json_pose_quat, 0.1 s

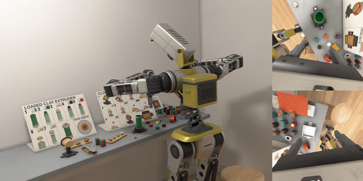R 341 -330 195, 0 0 -100, -84 -54 0, 110. L 336 75 176, 0 0 -100, 88 -47 -1, 82. Base. Camera -1178 1025 645, 85 -48 -20, -50 -86 -8
{"right": {"position": [0.341, -0.330, 0.195], "rotation": [0.001, -0.877, 0.480, -0.002], "gripper": 0.110}, "left": {"position": [0.336, 0.075, 0.176], "rotation": [0.003, -0.857, -0.515, 0.000], "gripper": 0.082}, "base": [0.000, 0.000, 0.000]}

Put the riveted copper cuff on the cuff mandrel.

{"left": {"position": [0.341, 0.023, 0.174], "rotation": [-0.002, -0.876, -0.482, 0.000]}}
